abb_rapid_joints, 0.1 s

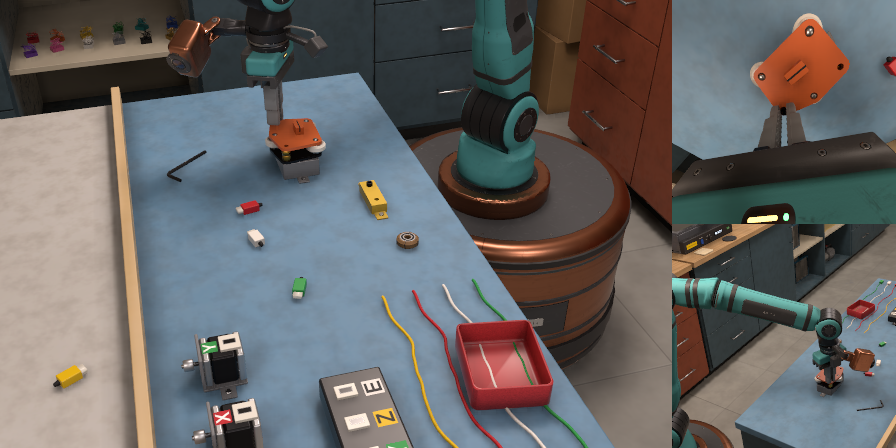R joints 9 5 103 1 71 55, 694 -91 72, 0 1 -100, 90 43 1, 9. Camera 1587 763 698, -64 -52 -57, -62 78 -2
MoveAbsJ [9.0,4.9,103.3,0.9,71.2,55.2], vmax, fine, tool0;
g_MoveTo 8.9;

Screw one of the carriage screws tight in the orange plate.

MoveAbsJ [8.9,4.9,103.3,0.5,71.4,90.4], vmax, fine, tool0;
g_MoveTo 0.0;
